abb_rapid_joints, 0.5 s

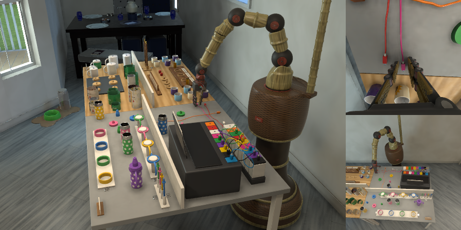R joints 55 18 55 82 -23 21 75, 312 -466 30, -6 -16 -98, 95 -32 0, 28. Torso joints 287. Base. Camera 1840 1162 1102, -55 -69 -47, -78 63 -1
MoveAbsJ [54.8,17.8,54.6,81.9,-23.0,21.1,75.3], vmax, fine, tool0;
g_MoveTo 28.4;
Set_torso [287.5];
Set_base [0.0,0.0,0.0];

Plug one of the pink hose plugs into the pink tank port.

MoveAbsJ [54.8,19.0,55.3,80.8,-23.8,20.4,76.2], vmax, fine, tool0;
Set_base [0.1,0.1,0.0];
